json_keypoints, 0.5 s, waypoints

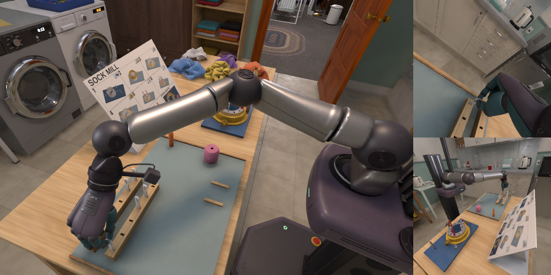R 552 402 98, 0 0 -100, -11 99 0, 0, tips 15 39 124, 16 54 125, 7 44 71, -10 40 63, -21 39 57. Base. Camera 286 516 624, 28 -69 -67, -90 -43 7
{"arm": {"points": [551.6, 401.6, 217.9, 552.7, 392.1, 97.9, 550.4, 411.9, 98.0], "thumb": [15.0, 39.4, 123.7], "index": [16.4, 53.8, 124.9], "middle": [6.6, 43.6, 70.9], "ring": [-9.6, 40.1, 63.3], "little": [-20.6, 38.7, 57.1]}, "base": [0.0, 0.0, 0.000]}

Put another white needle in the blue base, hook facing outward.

{"arm": {"points": [550.6, 392.6, 262.1, 551.6, 383.1, 142.0, 549.3, 403.0, 142.1], "thumb": [16.0, 47.6, 120.8], "index": [17.1, 46.1, 122.0], "middle": [6.6, 43.7, 65.9], "ring": [-9.6, 40.1, 58.4], "little": [-20.5, 39.6, 53.2]}}
